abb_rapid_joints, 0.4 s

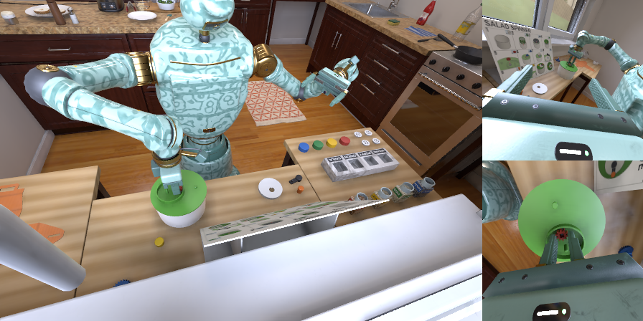R joints 127 37 -109 99 -104 97 -61, 543 -181 919, 2 0 -100, 100 -2 2, 21. L joints 4 50 53 124 -74 88 -54, 394 338 1084, 48 -87 -7, -86 -49 14, 110. Torso joints 197. Camera 934 -151 1459, -61 26 -75, 31 95 8
T_ROB_R: MoveAbsJ [126.5,37.3,-109.4,99.2,-104.4,97.2,-60.7], vmax, fine, tool0;
T_ROB_R: g_MoveTo 21.0;
T_ROB_L: MoveAbsJ [3.6,49.9,52.8,124.5,-73.8,88.0,-54.4], vmax, fine, tool0;
T_ROB_L: g_MoveTo 110.0;
Set_torso [196.9];

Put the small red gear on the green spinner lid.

T_ROB_R: MoveAbsJ [125.6,37.4,-109.6,99.3,-104.8,96.4,-60.2], vmax, fine, tool0;
T_ROB_R: g_MoveTo 0.5;
T_ROB_L: MoveAbsJ [3.6,49.9,52.7,124.4,-73.8,88.0,-54.4], vmax, fine, tool0;
